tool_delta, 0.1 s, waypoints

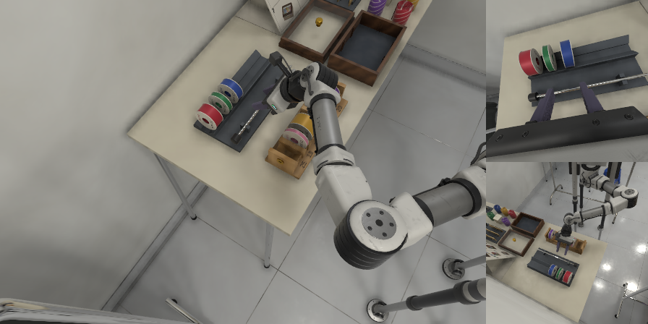R 18 779 577, -54 76 36, 55 0 84, 48. Camera 894, -4 90 44, 100 5 0

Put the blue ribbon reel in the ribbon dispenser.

R541512548500502500500
